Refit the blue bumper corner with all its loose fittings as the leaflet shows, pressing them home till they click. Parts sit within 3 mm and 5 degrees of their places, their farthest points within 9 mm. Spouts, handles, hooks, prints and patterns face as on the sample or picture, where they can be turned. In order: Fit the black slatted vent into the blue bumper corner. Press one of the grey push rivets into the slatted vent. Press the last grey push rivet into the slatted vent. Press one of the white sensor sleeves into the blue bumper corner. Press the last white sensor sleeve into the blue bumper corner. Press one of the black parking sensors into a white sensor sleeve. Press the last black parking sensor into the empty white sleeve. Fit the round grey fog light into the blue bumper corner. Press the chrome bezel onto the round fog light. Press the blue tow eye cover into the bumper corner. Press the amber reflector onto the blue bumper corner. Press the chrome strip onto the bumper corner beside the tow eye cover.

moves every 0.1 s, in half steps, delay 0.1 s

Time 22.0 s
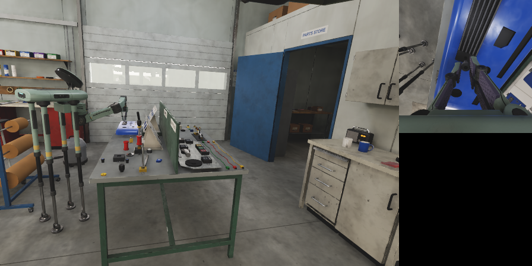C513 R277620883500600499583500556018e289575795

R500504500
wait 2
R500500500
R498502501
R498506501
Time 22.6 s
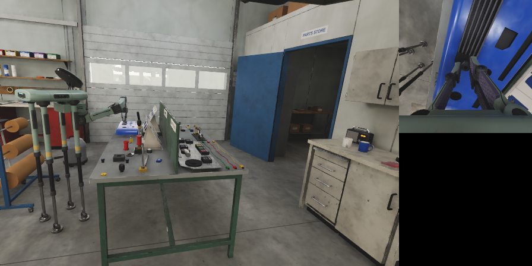C513 R277622883500600500583500556018e289577795

R500510500
R500512500501500502500
R500512500
R500512500
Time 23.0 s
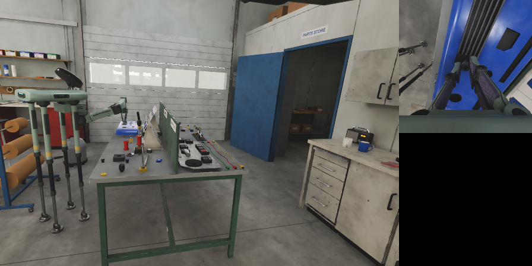C513 R277624883500600501583500556018e290577795

R500512500
R500512500
R500510500
R500510500
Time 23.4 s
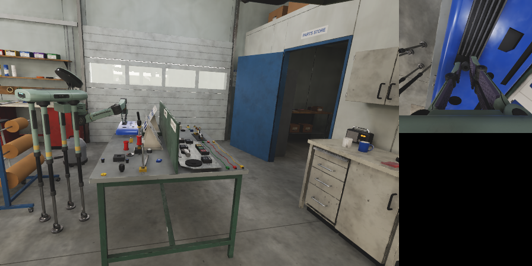C513 R277626883500600501583500556018e290579794

R500512500
R500512500
R500512500
R500512500
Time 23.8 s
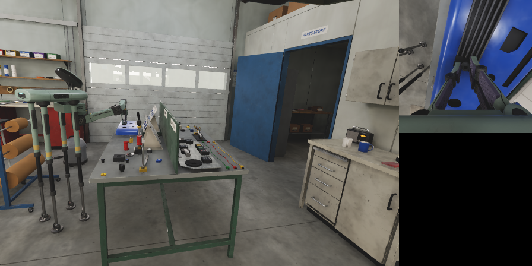C513 R277629883500600501583500556018e291580794

R500512500
hold
R500506500
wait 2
R500512500
R500518500
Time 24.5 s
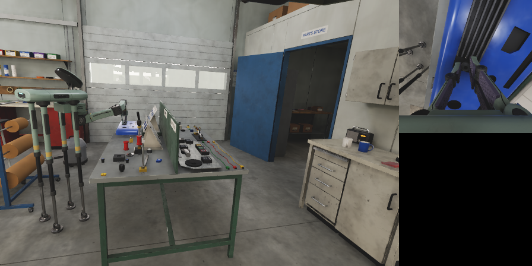C513 R277630883500600501583500556018e291581794

R500524500
R500530500
R500532500
R500536500
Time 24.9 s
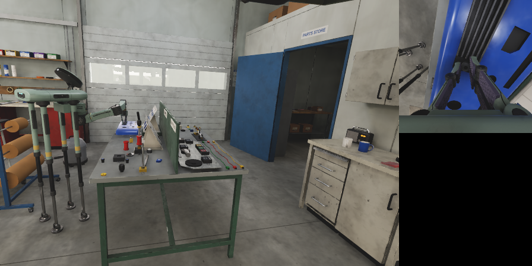C513 R277630883501600501583499556018e291581794

hold
hold
R500524500
R500514500
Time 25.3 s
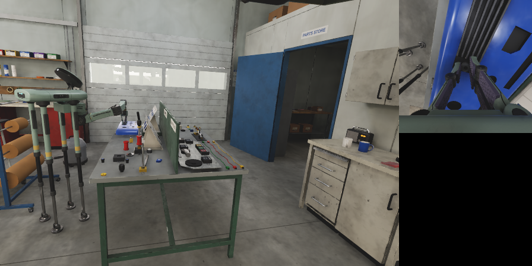C513 R277631883500600501583499556018e291581794

R500506500
R500498500
hold
hold
R498496501500500500527
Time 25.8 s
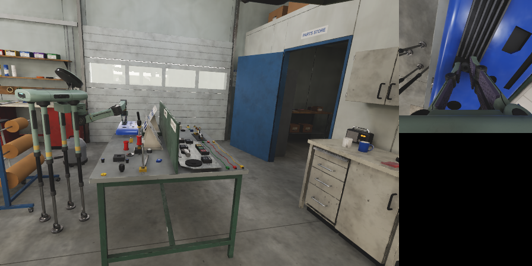C513 R277631883500600501583500556018e291581794

hold
hold
hold
R502502499
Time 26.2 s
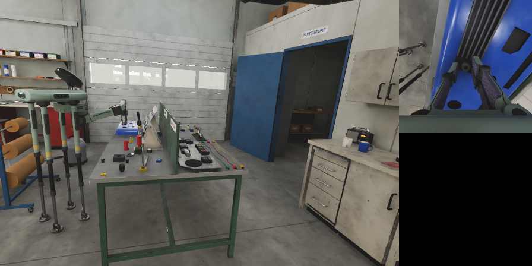C513 R277630883500600501582500557032e291581794

hold
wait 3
R500500500
R501492497
R504480491
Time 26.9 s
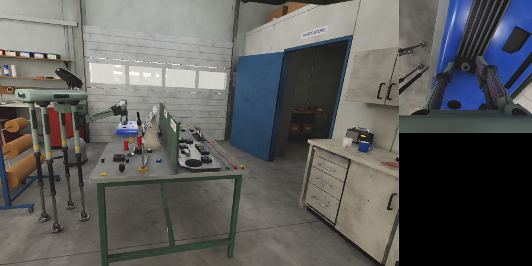C513 R277630883500600501583500556045e291581794

R515472473503500496500
R529474449508502493500
R542478424516504484500
R553480406527506474500
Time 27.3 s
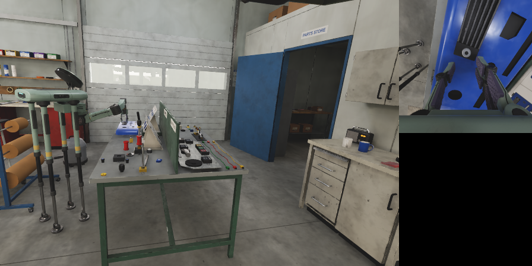C513 R282625875504600505583494555045e291578787

R558478394527508471500
R561480388518508474500
R560484391505508484500
R561486388497510490500
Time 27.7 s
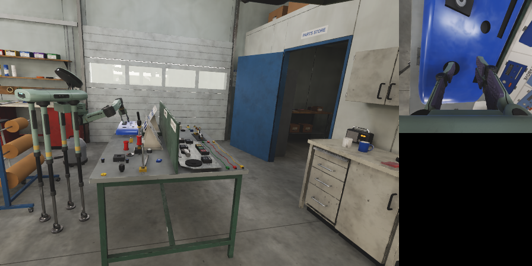C513 R293620853524595520582470548045e288578755

R562488385494512497500
R560490386492512498500
R563492387492510498500
R561494388491510496500
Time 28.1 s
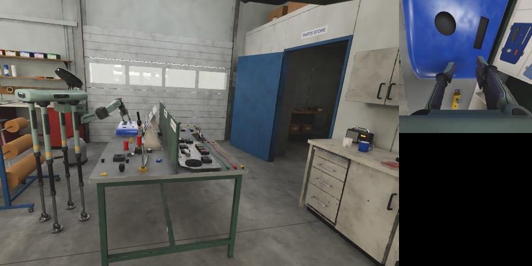C513 R306618829529595514585468543045e279581735

R561498388492510498500
R559500389491510500500e463520445
R558506387491510512500
R556516386489510529500e479498479
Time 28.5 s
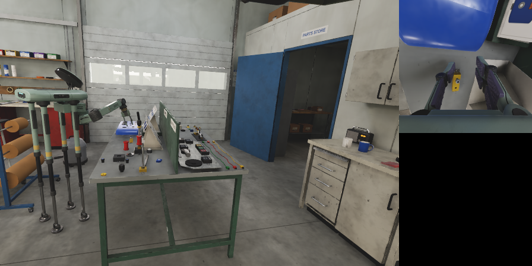C513 R319617805529595507587470539045e270584721

R551530391490508540500e487482493
R544542407492506539500e499490503
R535550428495506528500e499492503
R522552458498504513500e496498497
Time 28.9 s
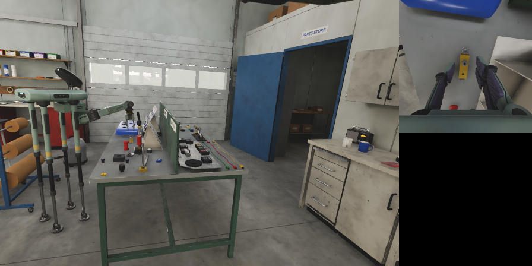C513 R329625783503600501594497535045e267584718

R510538481e494502494
R502520495
R500506500
R501500502500500500500
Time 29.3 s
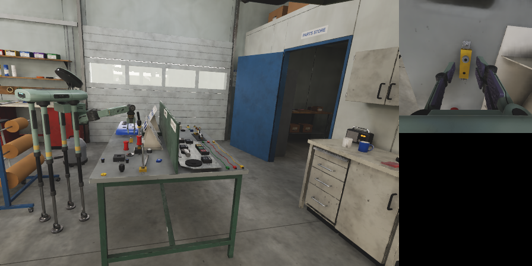C513 R331631779500600500594500534045e267584717

hold
hold
R500516500500500500490
R500532500
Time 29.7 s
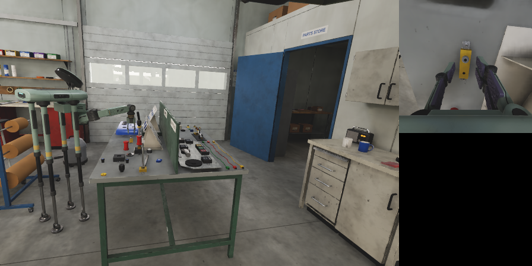C513 R332631779500600500594500533045e267584717

R500542500
R500542500
R500536500
R500526500
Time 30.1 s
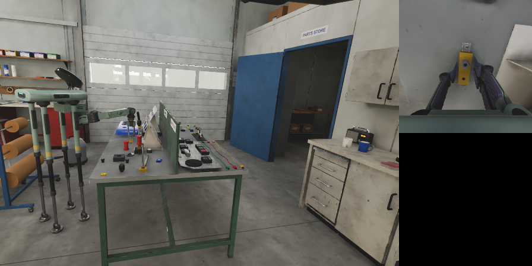C513 R331640779500600500594500534035e267588716

hold
R500504500
R500500500
hold
R500500500500500500475
hold
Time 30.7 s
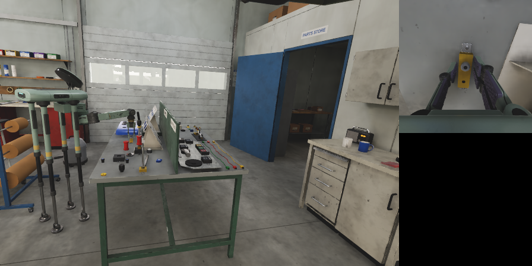C513 R331642779500600500594500533035e267590716

hold
hold
hold
hold
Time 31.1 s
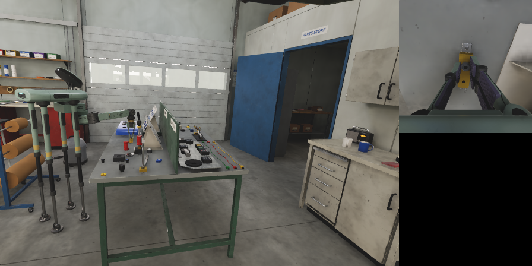C513 R331642779500600500594500533019e267590716

hold
hold
R500496500
R500482500
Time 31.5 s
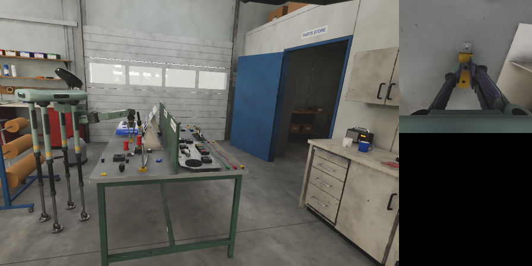C513 R331642779500600500594500533018e267590716

R499466503
R493458513
R486458528500498496500
R476454555500498484500
